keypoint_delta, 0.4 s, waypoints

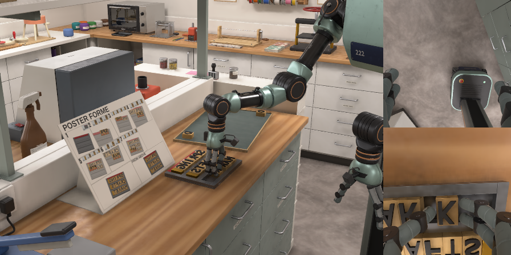R 87 729 1493, 1 100 -2, -48 -1 -88, 32, tips 0 -25 146, 12 25 146, -12 25 147. L 448 653 1090, 0 100 0, -53 0 85, 126, tips 0 75 145, 12 -74 147, -12 -74 147. Base. Camera 760, 0 36 93, 100 0 0

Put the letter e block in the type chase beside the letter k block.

R499467513502501503498501495t500499500i500501500m500501500 L500500501501499500501499500 B499500500
